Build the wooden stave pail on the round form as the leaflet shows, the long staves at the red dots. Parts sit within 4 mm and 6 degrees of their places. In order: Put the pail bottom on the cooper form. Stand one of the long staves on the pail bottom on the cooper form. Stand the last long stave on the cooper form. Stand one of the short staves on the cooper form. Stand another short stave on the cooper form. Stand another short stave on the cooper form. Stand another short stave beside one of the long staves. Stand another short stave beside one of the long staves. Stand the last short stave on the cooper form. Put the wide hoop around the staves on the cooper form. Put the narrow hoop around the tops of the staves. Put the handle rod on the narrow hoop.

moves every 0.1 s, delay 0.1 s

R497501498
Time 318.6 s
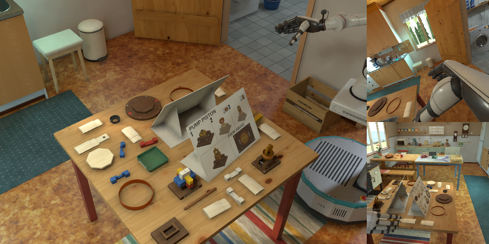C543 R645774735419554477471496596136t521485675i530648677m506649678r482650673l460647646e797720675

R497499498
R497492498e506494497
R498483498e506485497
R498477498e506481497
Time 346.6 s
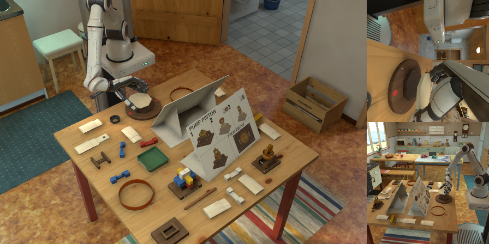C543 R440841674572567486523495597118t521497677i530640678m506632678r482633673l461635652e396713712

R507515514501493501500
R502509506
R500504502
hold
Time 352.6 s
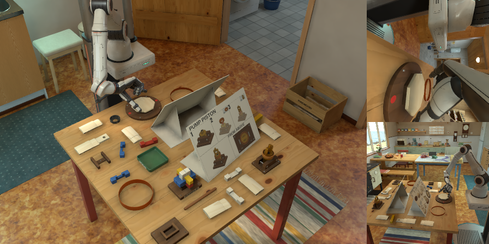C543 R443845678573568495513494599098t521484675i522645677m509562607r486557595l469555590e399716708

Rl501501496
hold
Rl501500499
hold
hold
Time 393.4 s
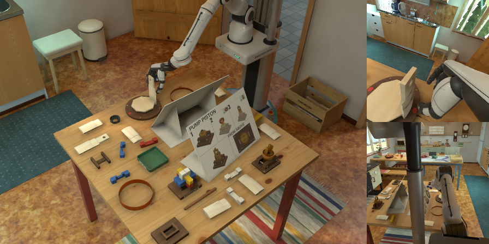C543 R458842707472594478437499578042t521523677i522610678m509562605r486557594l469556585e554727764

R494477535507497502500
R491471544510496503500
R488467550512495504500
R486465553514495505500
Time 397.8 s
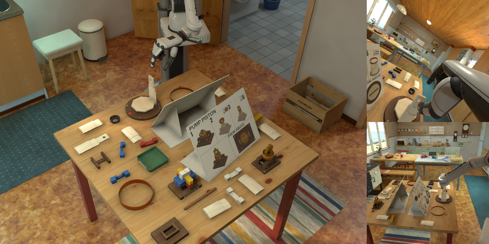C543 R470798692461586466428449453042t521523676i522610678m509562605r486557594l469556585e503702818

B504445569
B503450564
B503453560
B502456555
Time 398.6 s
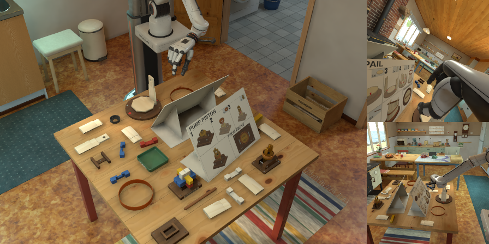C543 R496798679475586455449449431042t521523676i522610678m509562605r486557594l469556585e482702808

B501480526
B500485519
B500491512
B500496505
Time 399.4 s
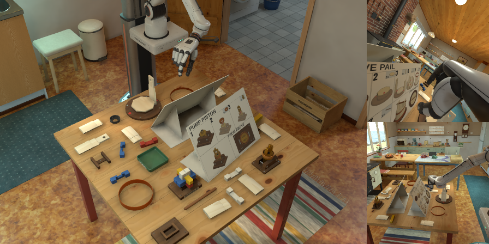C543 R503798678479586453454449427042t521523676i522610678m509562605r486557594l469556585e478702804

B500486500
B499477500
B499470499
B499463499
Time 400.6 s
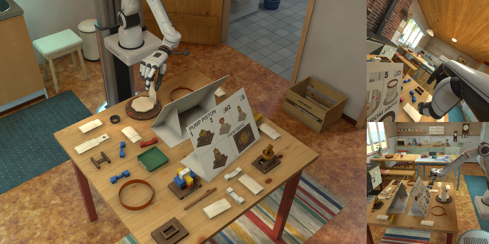C543 R457798643478586453454449428042t521523676i522610678m509562605r486557594l469556585e435702773

B498432498
B498432498
B498434499
B498437499
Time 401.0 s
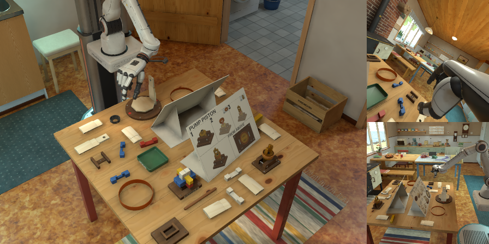C543 R432798625479586453453449428042t521523676i522610678m509562605r486557594l469556585e410701755

B498441499
B499446499
B499452499
B499458499
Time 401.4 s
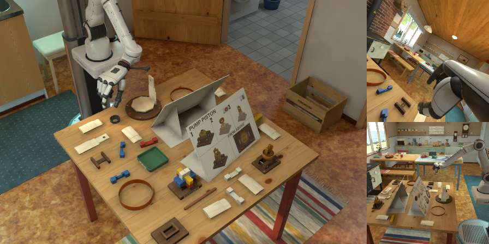C543 R411798609479586453453449428042t521523676i522610678m509562605r486557594l469556585e389701739

B499465499
B499472499
B499481500
B499487501
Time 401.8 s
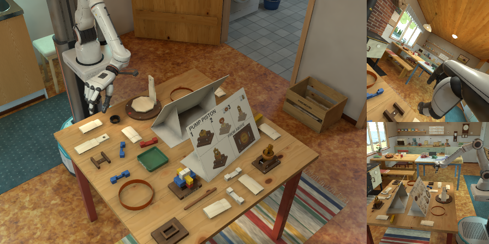C543 R399798600478586454453449428042t521523676i522610678m509562605r486557594l469556585e376701729

hold
hold
hold
hold
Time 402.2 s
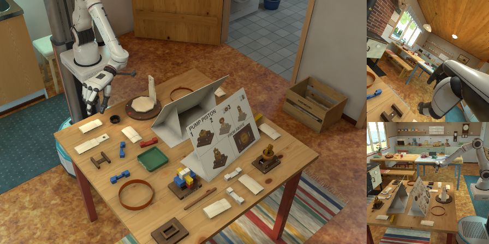C543 R398798600478586453453449428042t521523676i522610678m509562605r486557594l469556585e373701729

hold
R498503501501498503500
R497506502502496506500
R496512502504492511500
R495518502505489515500
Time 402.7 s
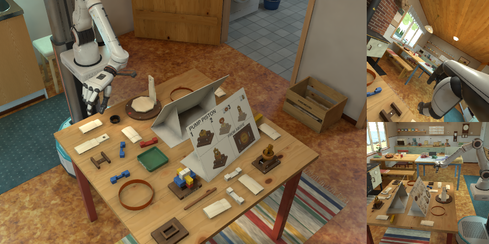C543 R397799600476585454458448426042t521523676i522610678m509562605r486557594l469556585e373701729

R493526503507486519500
R492532504509484521500
R490537505510482522500
R488540506510482521500
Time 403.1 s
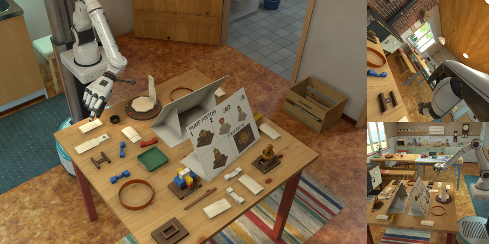C543 R394809601461581457489450414042t521523676i522610678m509562605r486557594l469556585e374702725

R485542506510482521500
R483543506510482522500
R483543507509482522500
R484542507509482521500
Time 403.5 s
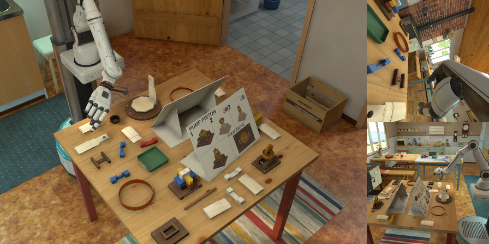C543 R388826603446572457528467410042t521523676i522610678m509562605r486557594l469556585e376706718

R486542507509483519500
R488541506508485516500
R491536506506489512500
R493529505504492508500
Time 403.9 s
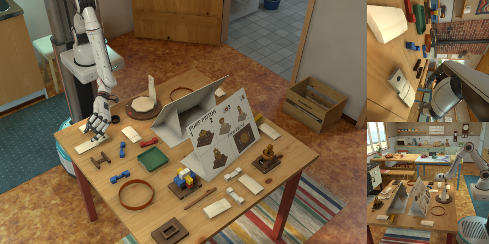C543 R382844605437560451557492418042t521523676i522610678m509562605r486557594l469556585e377712709

R496519503
R498511501501499501500
R499505501
hold
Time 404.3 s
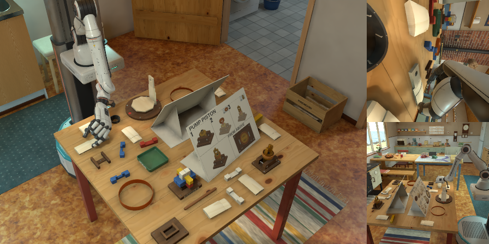C543 R380852606436557448563500422042t521523676i522610678m509562605r486557594l469556585e379717703

hold
hold
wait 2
R498502500
hold
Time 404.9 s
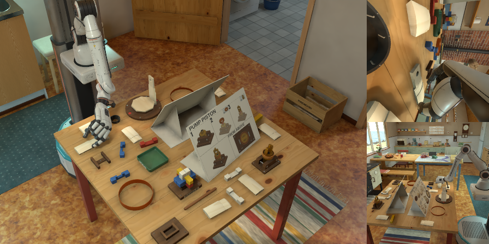C543 R380853606436557448563500422042t521523676i522610678m509562605r486557594l469556585e379717703

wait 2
R499501501
R499504501
R499506500
R499507500
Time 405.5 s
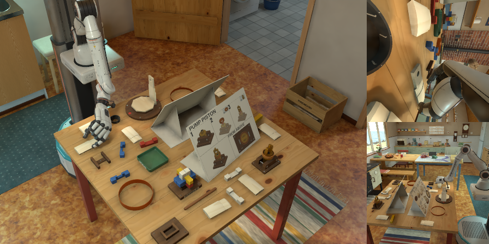C543 R380854606436557448563500422042t521523676i522610678m509562605r486557594l469556585e379718702

R499506501
R500506501
R500505500
R499506500
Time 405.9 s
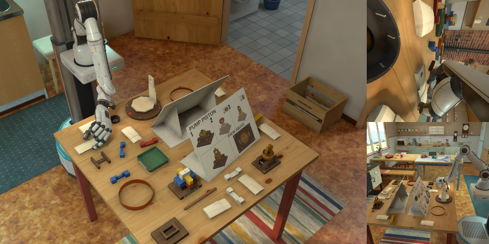C543 R381857606436557449563500422042t521523676i522610678m509562605r486557594l469556585e380720700

R498506501
R498506501
R499500501
Ri500501501
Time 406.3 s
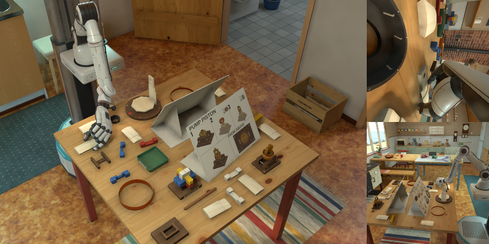C543 R381859606436557448563500422042t520523676i521610677m509562605r486557594l469556585e381721699

Rt501500500
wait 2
Ri500499500
hold
R498501500
R498502500t500502500i500498499
Rt500507500i500493499
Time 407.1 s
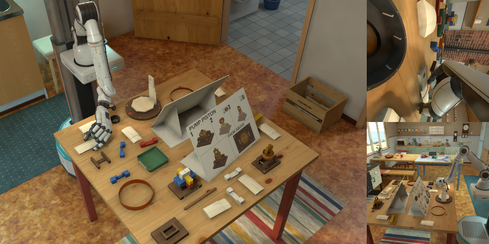C543 R381859606436557448563500422042t521523676i521610678m509562605r486557594l469556585e380721699

Rt501512500i501488500
R499501501t501511500i500489500
Rt501507499i501493499m500500499r500500499l501500499
Rt502518496i502482496m500500496r500500496l501500496
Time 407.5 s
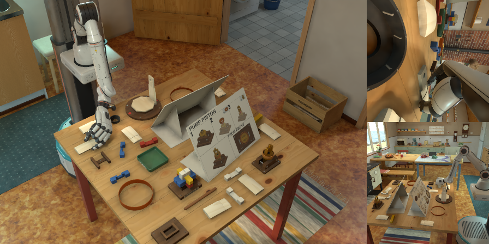C543 R381859606436557448563500422033t520529677i521605679m509562605r486557594l469556585e381721699

Rt503529492i504471492m500500495
Rt503529493m500500495r500500496l501501496
Rt504532492i505468492m500500496r500500496l501501496
Rm500500496r500500496
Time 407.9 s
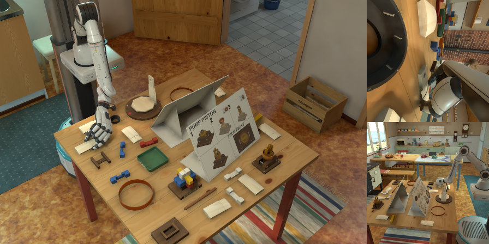C543 R381859606436557448563500422031t520530676i521603678m509562600r486557590l470556581e381721699

Rm500500496r499501496l500501497
Rt503531492i504469492m500500496r499501496l500501497
R499499501m500500496r500501496l500501497
R499495501m500500496r500501496l500501497
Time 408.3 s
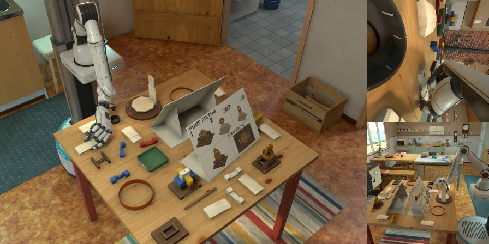C543 R381859606436557448563500422031t521530676i522603678m509562595r486558585l470558576e381721699

R500488501501500500500
R502482501502501500500m500501497r499502498l500501498
R505478503503503500500
R508477505504505500500
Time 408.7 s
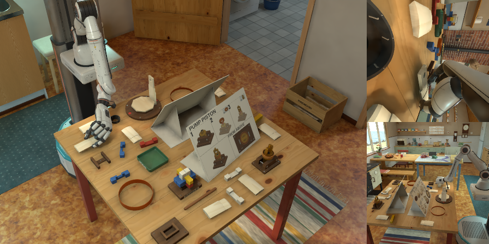C543 R381854606436558449562501422031t521530676i522603678m509562590r486559581l469559573e379717703

R510478507505505499500m500501499r500502499
R513480510506505499500
R515481513507504498500
R516483515508503497500
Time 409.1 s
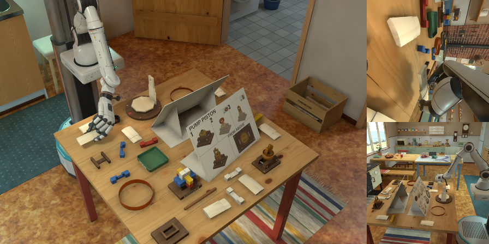C543 R386844610433562458557506418032t521530676i522603678m509564589r486561580l469559572e379711712

R515484516508503497500
R516486517509502497500
R515486518509501496500
R515486519509501495500
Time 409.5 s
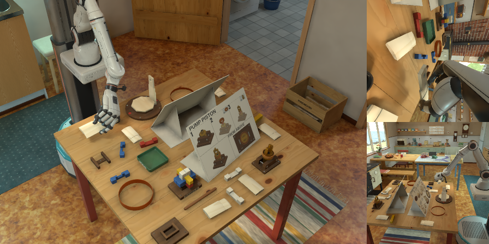C543 R393838617435569469554514417032t521530676i522603678m509564589r486561580l469559572e377705721

R513487519509501495500
R511488519509500495500
R510489519509500494500
R508488518509500494500
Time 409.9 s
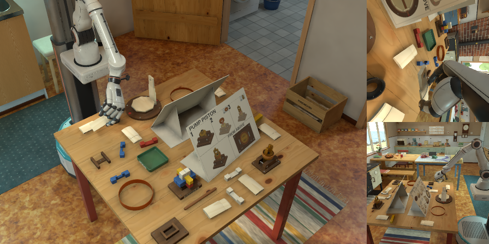C543 R401832626440577478556520420032t521530676i522603678m509564589r486561580l469559572e373701728

R506488517509500493500
R505489516508499493500
R503490515508500493500
R501491515508500493500
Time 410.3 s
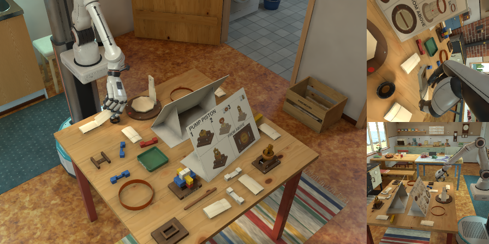C543 R405827634448584486559524423032t521530676i522603678m509564589r486561580l469559572e368698735

R500491514508500492500
R499491513508501492500
R498491512508501492500
R498492511508501491500
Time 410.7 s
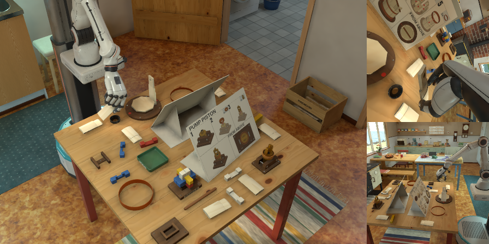C543 R407823640458591495563525426032t521530676i522603678m509564589r486561580l469559572e364696740

R498494511507501490500
R498495510507501490500
R499496510508501489500
R500498509508502488500
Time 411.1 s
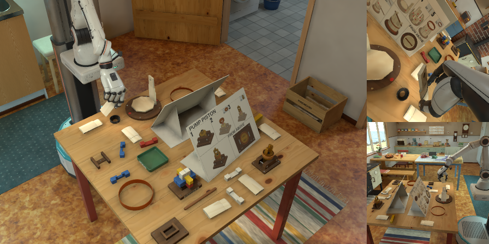C543 R408820645471596504566523428032t521530676i522603678m509564589r486561580l469559572e360695744

R501500510507502488500
R502501510507502487500
R504503510507502486500
R506505511508502485500
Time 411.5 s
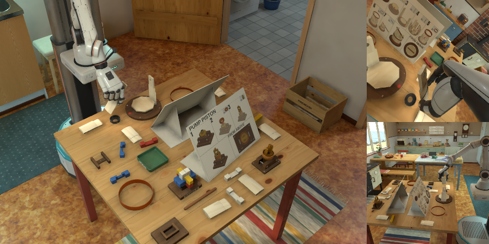C543 R411819650489598514568518429032t521530676i522603678m509564589r486561580l469559572e358695745

R507507512508503485500
R508509513508503484500
R510512514508504483500
R511515515509505483500
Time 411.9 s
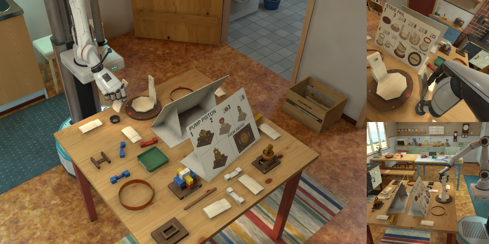C543 R416821655511596524569510428032t521530676i522603678m509564589r486561580l469559572e358695742

R511518516509505483500
R510521517508505484500
R508522516507505487500
R506521513505505490500
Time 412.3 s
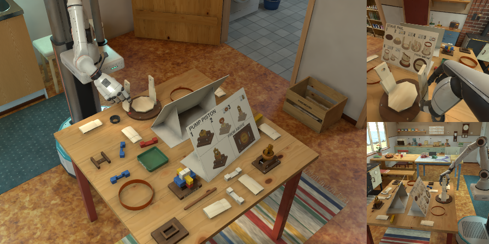C543 R423828662536587533566502425032t521530676i522603678m509564589r486561580l469559572e359697733

R504517509503503494500
R502512506
R500506503
hold
